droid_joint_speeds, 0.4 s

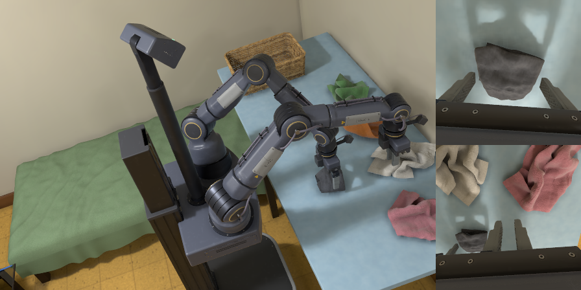R joints -18 51 -35 53 6 80 -6, 619 -230 1012, 0 0 -100, 0 -100 0, 20. L joints -30 60 5 84 -28 51 54, 459 -71 850, 0 1 -100, 0 -100 -1, 110. Torso joints 514. Base. Camera 40 -1160 2201, 4 73 -68, 94 -25 -22

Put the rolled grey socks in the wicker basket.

[0.00, 0.00, 0.00, 0.00, 0.00, 0.00, 0.00, 0.82, 0.01, 0.13, -0.04, -0.01, -0.03, -0.13, 0.02, 0.00, 0.000, 0.000, 0.000, 0.000]
